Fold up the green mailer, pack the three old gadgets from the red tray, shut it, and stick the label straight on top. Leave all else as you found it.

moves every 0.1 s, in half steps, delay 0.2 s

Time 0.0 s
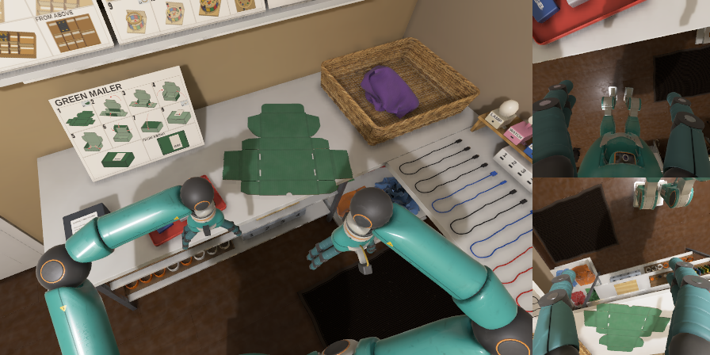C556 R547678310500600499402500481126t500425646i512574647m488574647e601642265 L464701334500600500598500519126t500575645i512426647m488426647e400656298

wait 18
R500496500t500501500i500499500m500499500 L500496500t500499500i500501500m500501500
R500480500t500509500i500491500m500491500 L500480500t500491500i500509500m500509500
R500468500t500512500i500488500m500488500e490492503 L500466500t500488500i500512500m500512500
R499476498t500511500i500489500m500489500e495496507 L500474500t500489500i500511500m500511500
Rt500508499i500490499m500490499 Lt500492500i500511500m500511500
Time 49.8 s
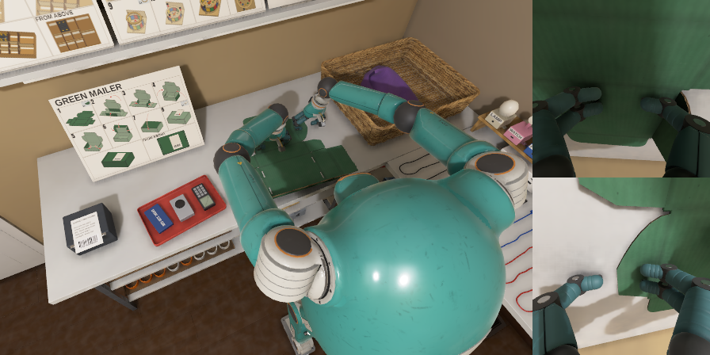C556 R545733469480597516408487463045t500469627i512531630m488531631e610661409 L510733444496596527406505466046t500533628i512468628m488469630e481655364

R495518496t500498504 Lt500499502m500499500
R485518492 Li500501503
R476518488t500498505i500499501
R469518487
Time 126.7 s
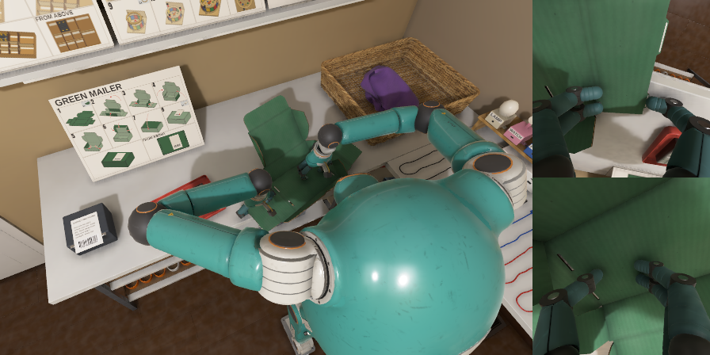C556 R546729406492599513407497464044t500465644i512525645m488528646e624662410 L494732376494597522421509439053t500540631i512469630m488469631e438656323

L517494516t500480494
L519490515t500480493
L519486515t500480491
L518484513
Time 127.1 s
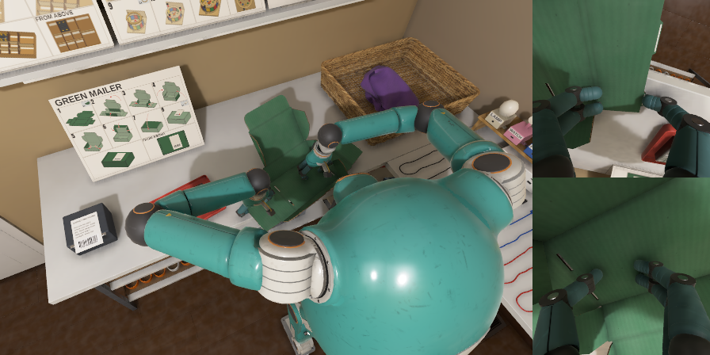C556 R546729407493599513407498464044t500465644i512525645m488527646e625662410 L494731376495597523421511439050t500536635i512469630m488469631e437655322

L507488505t500503498
L502490504t500512502
L501494502t500513503
Rt500506501m500501500
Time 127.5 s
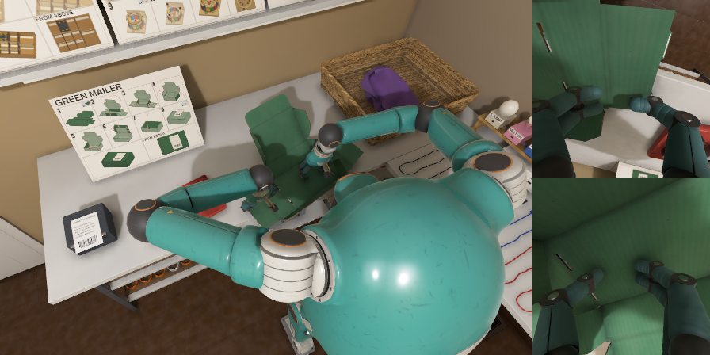C556 R547729407492599513407497464044t500466644i512526645m488527646e625662410 L497728378498597525421513440033t500519627i512469630m488469631e438654323

hold
Ri500503501
L498500501
L498484501
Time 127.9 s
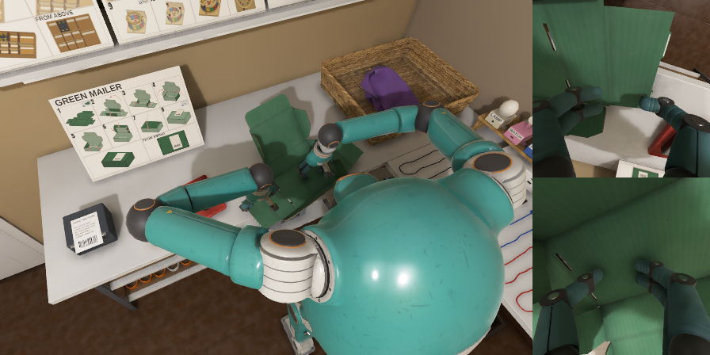C556 R546729407492599513407497464044t500465644i512525645m488528646e625662410 L497727378498597525421513440045t500531630i512469630m488469631e438654323

L499468503
L499476503
L498494501
hold
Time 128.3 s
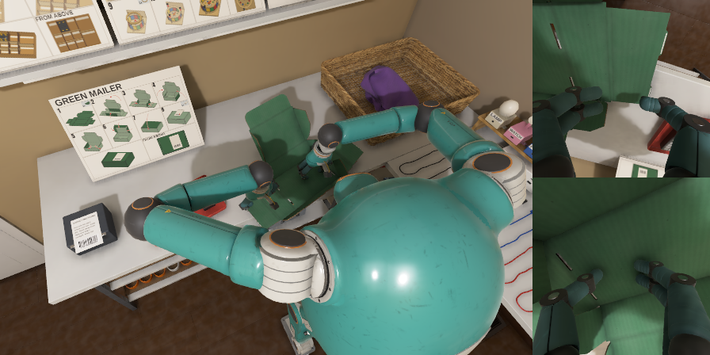C556 R546729407493599513407498464044t500465644i512525645m488528646e624662410 L497723378498597525421514440045t500532630i512469630m488469631e437652323

hold
L472504494500502500500
L452510489500506500500
L463534490
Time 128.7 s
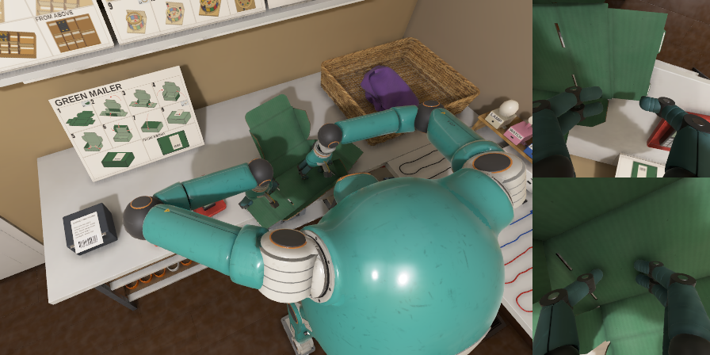C556 R546729407493599513407498464044t500465644i512525645m488528646e624662410 L496722378498597525421514441045t500532630i512469630m488469631e437651323

L487558496
L500550500
L501530502
L499520503
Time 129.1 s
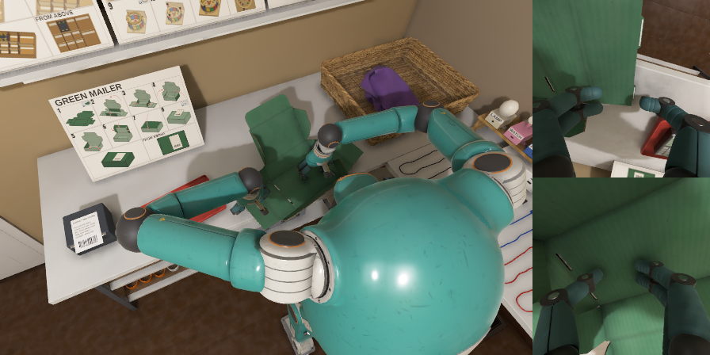C556 R546729407493599513407498464045t500465645i512525645m488528646e624662410 L490730376498597525419513443045t500532630i512469630m488469631e435652317

L501518502
L500512500
hold
L500510500i500500501
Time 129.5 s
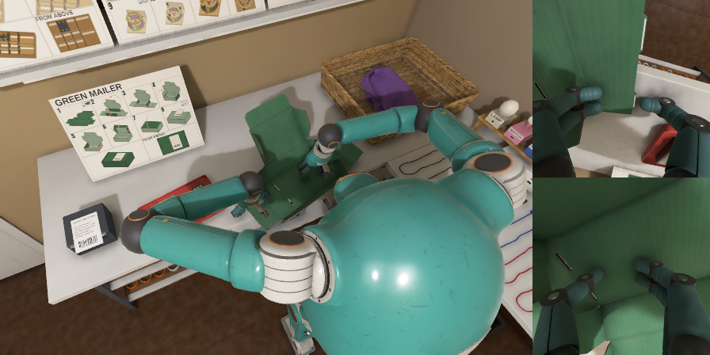C556 R546729407493599513407498464045t500465645i512525645m488528646e624662410 L490733376498597525419513443045t500532628i512469630m488469631e436655317

Lt500501502
L501510502
L507510505
L514512511t500501503i500500501
L520512517
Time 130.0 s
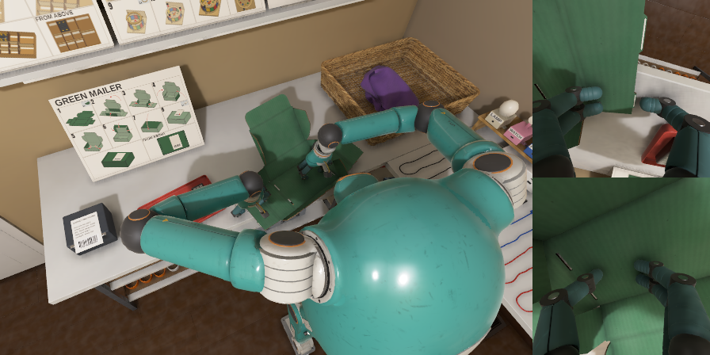C556 R546729407493599513407498464045t500465645i512525645m488528646e624662410 L490733376497597525419512443046t500532628i512470630m488469631e436655318

L523514518
Rt500507500i500502501m500499500 L523514518
L524516519502502495500t500495503i500498501e512510519
L522516516t500492503
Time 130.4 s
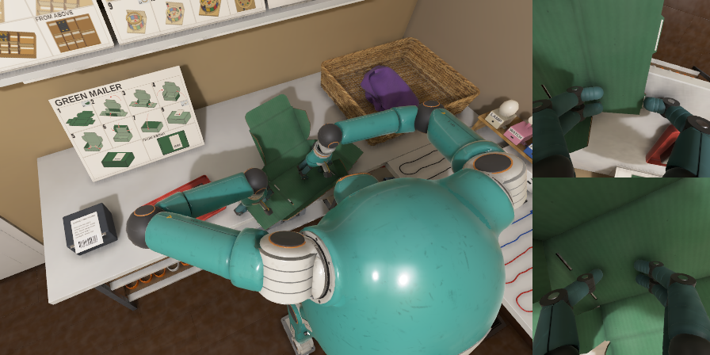C556 R546729407493599513407498464045t500465645i512525645m488528646e624662410 L493733378496597524419511442051t500538629i512470630m488469631e437656321

Lt500488503
L515518512t500485502
Lt500483502
L515516512t500481502
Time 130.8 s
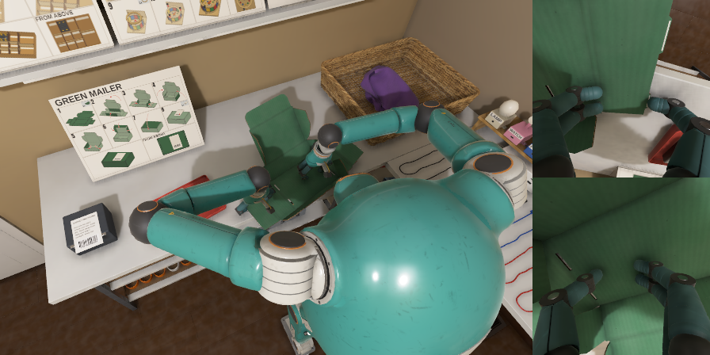C556 R546729407493599513407498464044t500465645i512525645m488527646e624662410 L494733379495597523419510442056t500542629i512469631m488469631e439656324

L512508510t500479501
L509500509t500478500
L511498512t500479498
L515496515t500480497
L517494516
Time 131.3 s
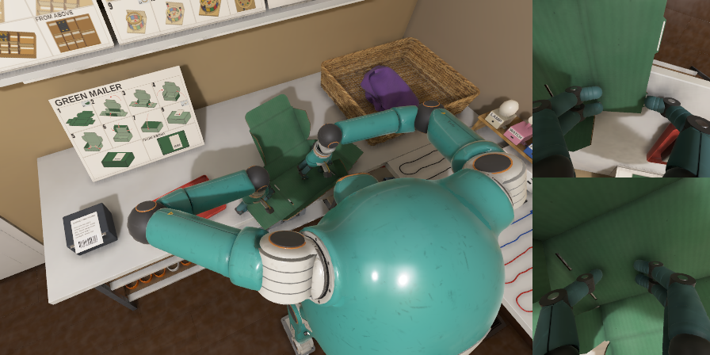C556 R546729407493599513407498464045t500465645i512525645m488527646e624662410 L493732378496597522419510442052t500538633i512469631m488469631e438655323

L518490513t500481494i500500499
L518486513t500480493
L519484515t500480491
L521484514t500480491
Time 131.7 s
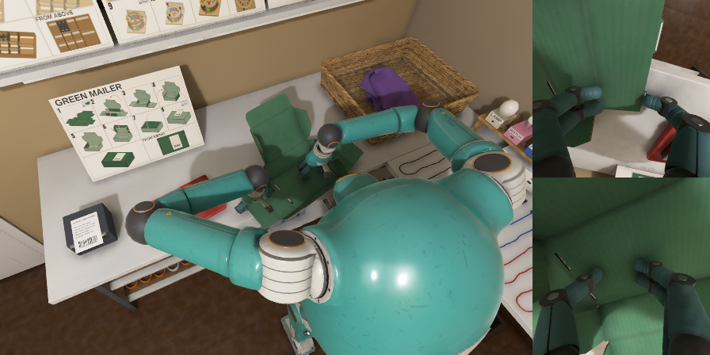C556 R546729407493599513407498464045t500464645i512525645m488527646e624662410 L493731378497597523419511442051t500537635i512469631m488469631e437655322

L510490506t500499496
Lt500511501
Lt500513503
Ri500503501 L498502501
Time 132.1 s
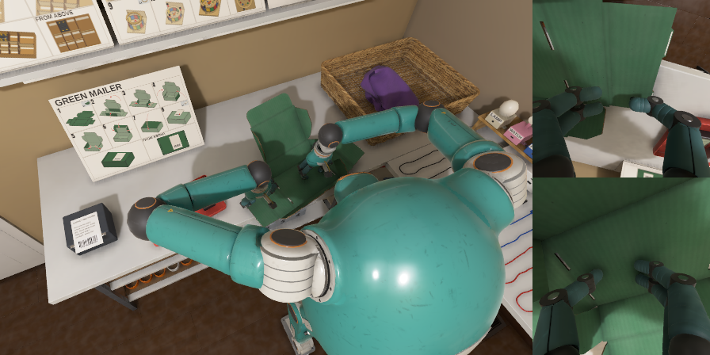C556 R547729407492599513407497464044t500465644i512526645m488527646e624662410 L497727381499597525419514443033t500519627i512469630m488469631e438654324

Rt500506501m500501501
L498498501
Rm500501500 L498484501t500501500
L498470501
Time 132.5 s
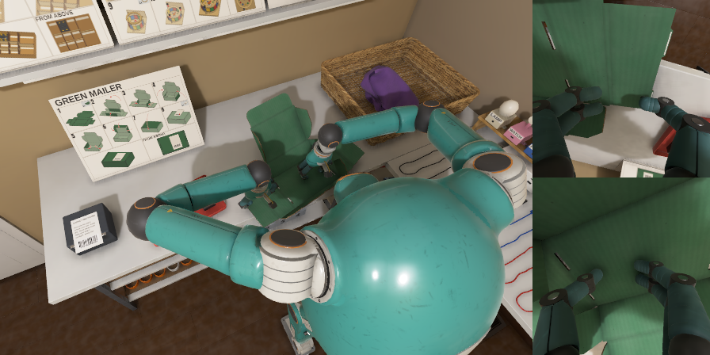C556 R546729407492599513407498464044t500465644i512525645m488528646e624662410 L496727380499597525419514443045t500531630i512469630m488469631e438653324

L498478501
Rt500506500 L499492503
hold
hold
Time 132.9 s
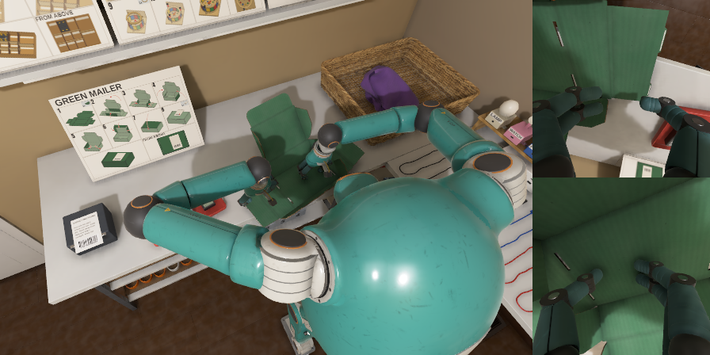C556 R546729407493599513407498464045t500465645i512525645m488528646e624662410 L496722380499597525419514443046t500532630i512469630m488469631e437651324

Rt500507500i500502501m500499500 L474506493500502500500
Rt500508500 L454512485500504500500
L465536489500504500500
Rm500499500 L488558495
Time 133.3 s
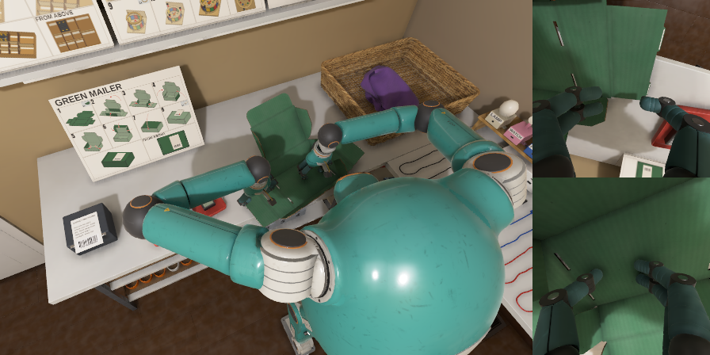C556 R546729407492599513407498464045t500465644i512525645m488528646e624662410 L494722380499597525419514443046t500532630i512469630m488469631e436650322

L498550501
L499530503
L501522502
Rt500507500m500501500 L500518500
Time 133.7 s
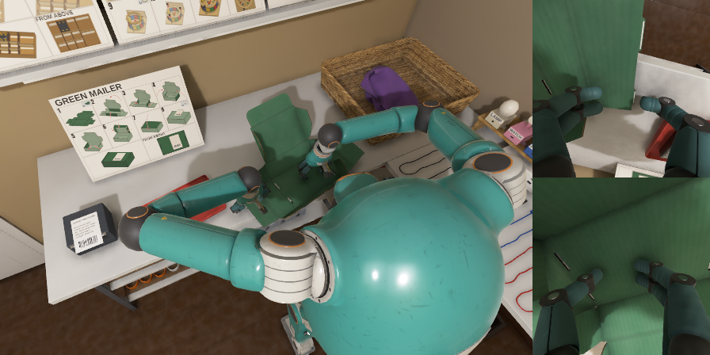C556 R546729407492599513407498464044t500465644i512525645m488527646e624662410 L490731378499597525418514445046t500532630i512469630m488469631e435653318

Rt500506500i500503501 L500514500
L500514500
Li500501501
Rt500507501i500502501 L500512500499500498500t500501503
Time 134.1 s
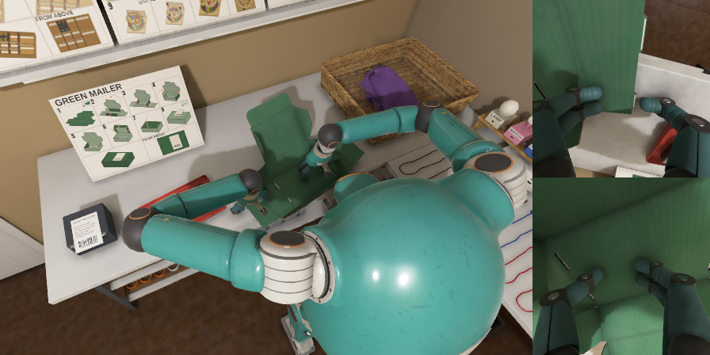C556 R546729407492599513407498464045t500465644i512525645m488528646e624662410 L490733378498597525418513445046t500532628i512468630m488469631e436655318

Rt500508500m500499500
Ri500501501 L501512502
L507514505t500501503
Ri500502501 L514514511t500501504i500501502
L521514514
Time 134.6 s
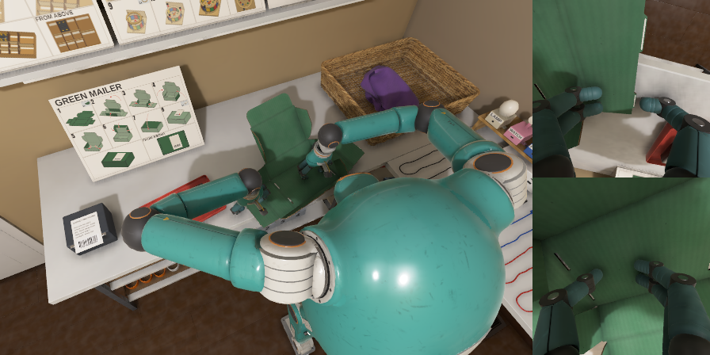C556 R546729407492599513407498464045t500465644i512525645m488528646e624662410 L490733378498597525418513445046t500532628i512469630m488469631e436655319

Rt500507500 L522514516i500498502
L524516517
Rm500501500 L525516518t500495503i500496502
L522518516t500492503
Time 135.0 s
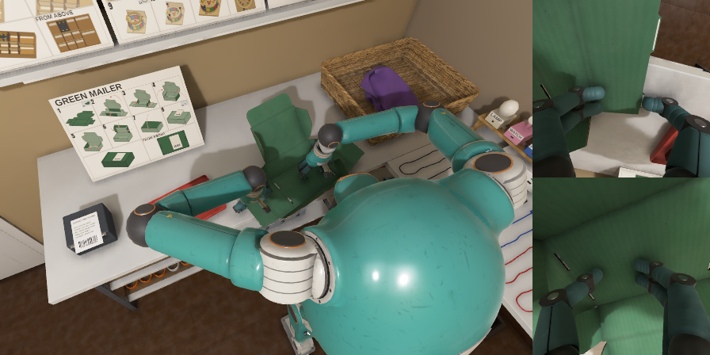C556 R546729407492599513407498464044t500465644i512525645m488527646e624662410 L492733380497597524418511444048t500536629i512472630m488469631e438656322

L518518513t500488503i500496501
Rt500509500i500502501m500499500 Lt500485503
Lt500483502
L515518512t500486501
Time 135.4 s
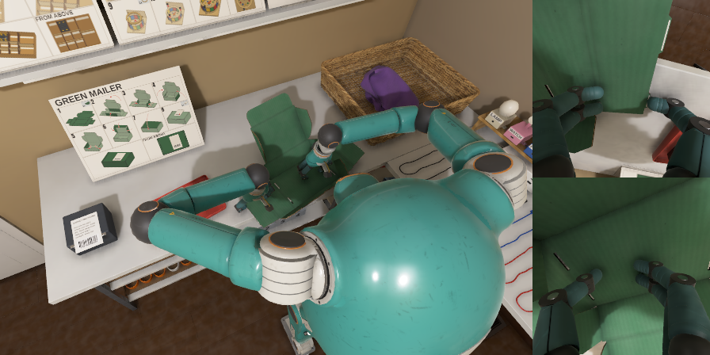C556 R546729407492599513407498464045t500464644i512525645m488528646e624662410 L494733381496597523418510444055t500542630i512470631m488469631e439657324

L512510510t500488499i500501499m500502499
L511502508t500487498i500503499m500504499
L511496508
L512494510t500491499i500499500m500498501
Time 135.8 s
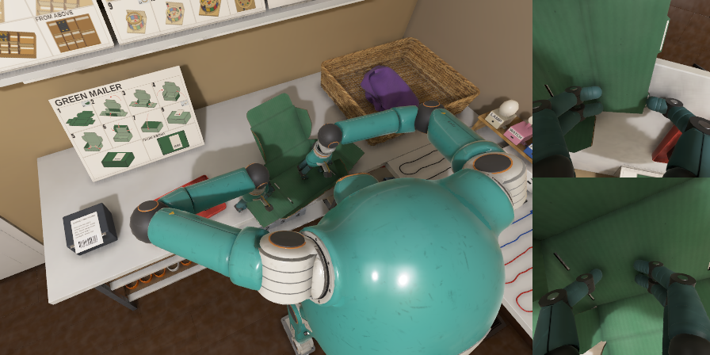C556 R546729407493599513407498464044t500464644i512525645m488527646e624662410 L493732381496597523418510444054t500540631i512469631m488470630e439657324

Rt500508500 L513490511t500490498i500499500m500497501
L513488511t500488497
Rm500501500 L512486510t500485497
L512486510t500483496e500488509
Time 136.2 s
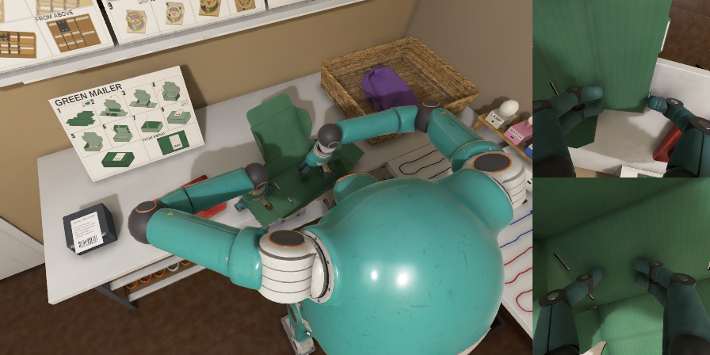C556 R546729407492599513407498464044t500464644i512525645m488527646e624662410 L494731381498597524418512444055t500542632i512470631m488470631e438656323

L514486511t500482495
L515486512t500480493
Lt500480493
Lt500479492
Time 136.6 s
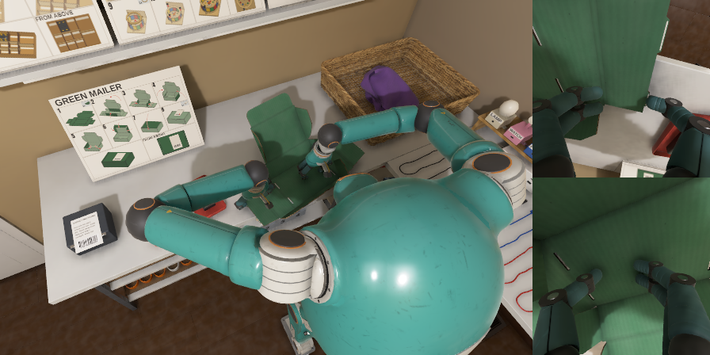C556 R546729407493599513407498464045t500464644i512525645m488528646e624662410 L494728381498597524418512444054t500541632i512470631m488469631e438654324

Rt500509500m500499500 L517500511t500479492
Lt500478493
Lt500477494
hold
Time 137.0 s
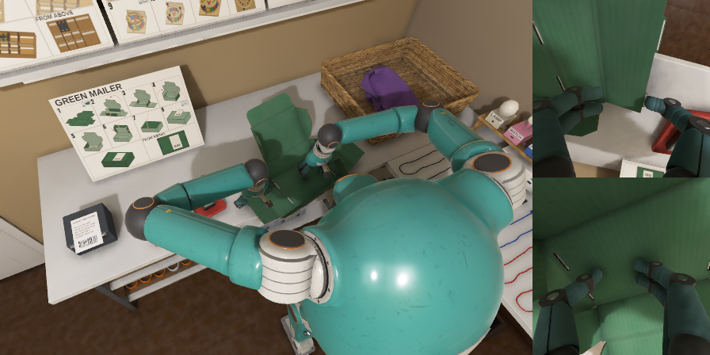C556 R546729407493599513407498464045t500464644i512525645m488527646e624662410 L493727381497597524418511444051t500538630i512470631m488469631e438653324

L514498509t500490497
L505490504t500509503
Rt500507500i500502501m500501500 L505486504t500513504
L505488506t500511503
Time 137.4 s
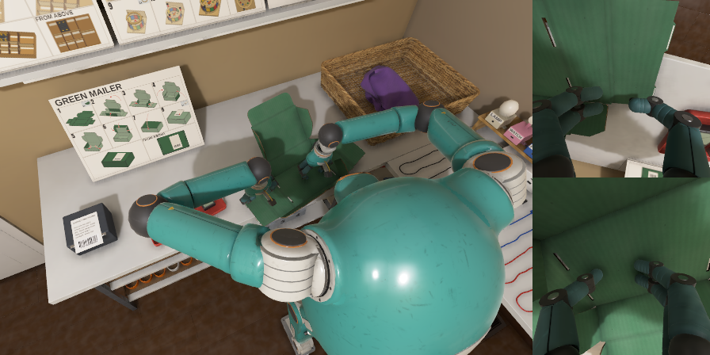C556 R547729407492599513407498464044t500465644i512525645m488527646e624662410 L497726383499597525418513445032t500519626i512469631m488469631e439653325

Rt500507500i500503501 L509490509
L512490510
L513492511
L513496511t500501500
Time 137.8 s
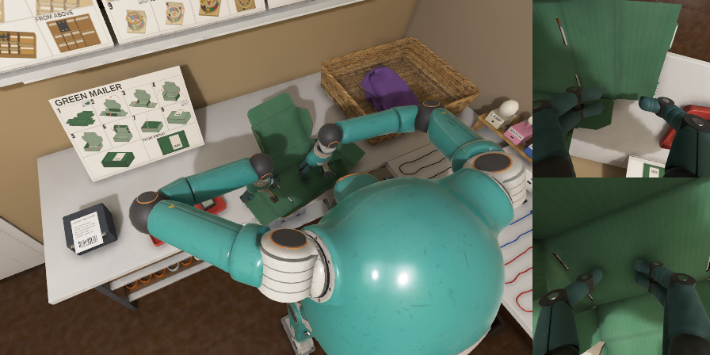C556 R547729407493599513407498464045t500465644i512525645m488528646e624662410 L498723384499597525418513445044t500531629i512469631m488469631e439652327

Rt500508500i500502501 L493492499
Rm500499500 L471484483
L469470480
L484456490
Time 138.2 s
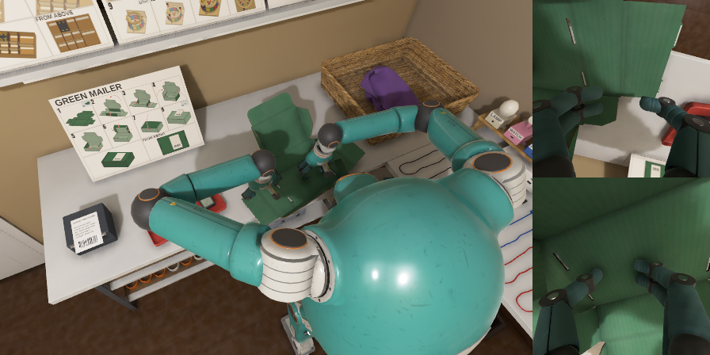C556 R547729407493599513407498464045t500465644i512525645m488528646e624662410 L498721385499597525418513445045t500532629i512469631m488469631e440652329

L493446499
L495448498
L496464500
L498488501
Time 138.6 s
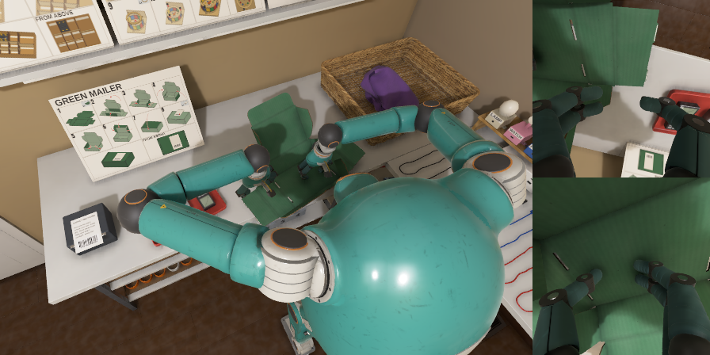C556 R547729407493599513407498464044t500465644i512525645m488527646e624662410 L495711382499597525418514445045t500532629i512469631m488469631e436645324

hold
Rt500507500i500503501m500501500
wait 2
R497508490t500506501i500504501m500502500 L526494468489500501500t500503503i500494506m500494506
R497484490t500497502i500513502m500510501 L554486434479498504500t500507511i500489515m500490515
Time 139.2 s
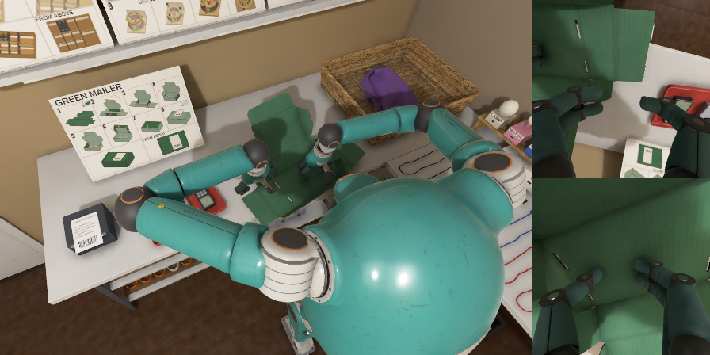C556 R547729407493599513407498464045t500464644i512525645m488527646e624662410 L495707382499597525418513445045t500532629i512469631m488469631e436642324

R498442496t500484501i500523501m500521501 L565482421478496505500t500514515m500490513e527498551
R498406501t500477500i500525500m500524500 L568484422479498504500t500511512m500495508e534500557
R498398505 L571500425484498504500t500507506i500496503m500496503e542518559
R497410508498504501500m500510499 L574518430489498501500t500503502m500497502
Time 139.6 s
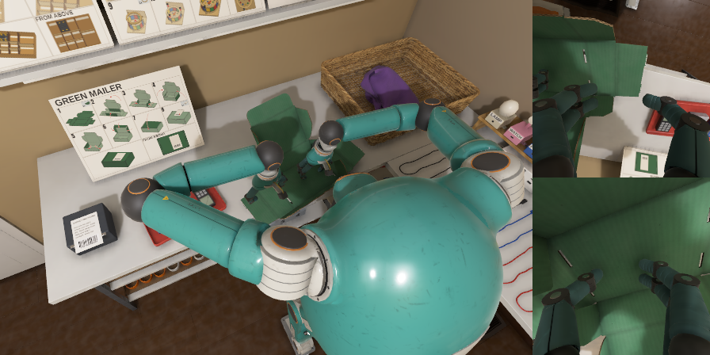C556 R546723406491599511407496464058t500462646i512536647m488536647e625660411 L504705370497599514418506443063t500540639i512459643m488459643e439642331

R498444510496518500500 L572536440t500501500i500497501
R500484504495528498500 L566552453e555584537
R498500501496528500500 L543556473e540582511
R498502501496522500500 L518556491t500499500
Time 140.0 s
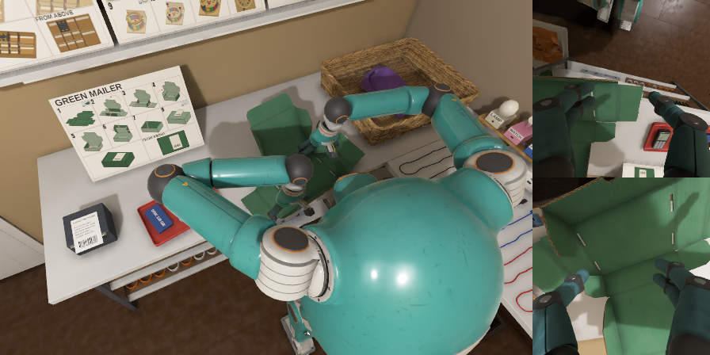C556 R546704407491599511405494470092t500445645i512554646m488554646e625650414 L520708355496600506419500441075t500547646i512455646m488455646e449649343

R498500501497520499500 L504554500
R500502500497520499500 L503550501
R499500503497526499500 L497532508
R499500503496530500500 L492514515
